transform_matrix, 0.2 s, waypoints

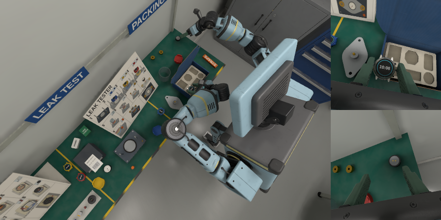R 756 -326 101, 56 20 -80, 1 -97 -23, 66. L 475 -24 132, 65 3 -76, 5 -100 0, 46. Base. Camera 408 390 1003, 12 -23 -97, -77 -64 6
right matrix: 0.825 0.008 0.565 0.756 -0.124 -0.973 0.195 -0.326 0.551 -0.231 -0.802 0.101; gripper: 0.066
left matrix: 0.756 0.045 0.653 0.475 0.033 -0.999 0.031 -0.024 0.653 -0.002 -0.757 0.132; gripper: 0.046
base: 0.000 0.000 0.000

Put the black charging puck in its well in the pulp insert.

right matrix: 0.736 0.029 0.677 0.788 0.008 -0.999 0.034 -0.331 0.677 -0.019 -0.735 0.083
left matrix: 0.756 0.045 0.653 0.475 0.033 -0.999 0.031 -0.024 0.654 -0.002 -0.757 0.132; gripper: 0.040
